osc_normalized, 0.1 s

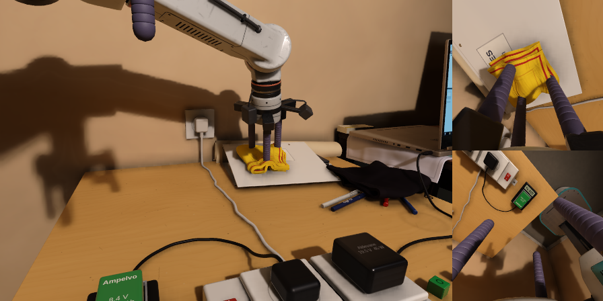R 504 99 281, 0 0 -100, 0 -100 0, 116. L 844 468 64, 17 25 -95, -34 -89 -30, 58. Camera 556 -94 242, 30 92 -27, 95 -31 2

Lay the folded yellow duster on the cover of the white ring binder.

[0.000, 0.000, 0.000, 0.000, 0.000, 0.000, -1.00, 0.001, 0.002, -0.007, 0.002, -0.004, 0.000, -0.09]
